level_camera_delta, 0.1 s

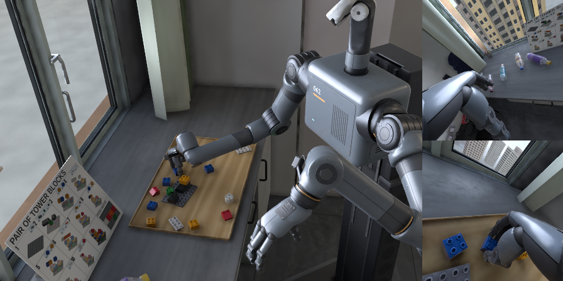R -224 1213 1531, -1 100 -1, -44 0 90, 27, tips 17 23 123, 25 66 125, 6 66 125, -13 41 66. L 89 817 733, 0 100 0, 91 0 42, 96, tips 17 13 122, 29 -106 123, 6 -107 125, -18 -107 121. Base. Camera 1240, -4 58 82, 100 7 0

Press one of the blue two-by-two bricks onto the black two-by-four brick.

R501475496500498500484t504535487i499484494m500485493r500500497 L500500500 B500500500
